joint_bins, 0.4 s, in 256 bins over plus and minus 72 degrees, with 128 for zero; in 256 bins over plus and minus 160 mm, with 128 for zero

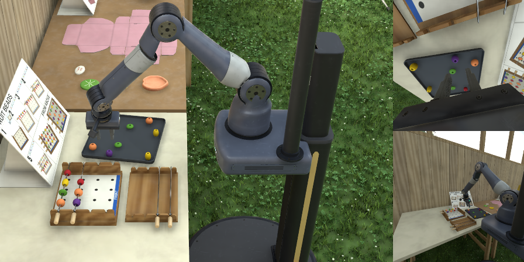R joints -6 55 80 -27 50 -67, 560 -27 109, 1 -34 -94, 100 1 1, 35. Torso joints 590. Base. Camera 316 1633 1376, -4 -80 -60, -100 3 2

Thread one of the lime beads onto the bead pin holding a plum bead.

126 138 133 90 134 160 82 128 128 128 128
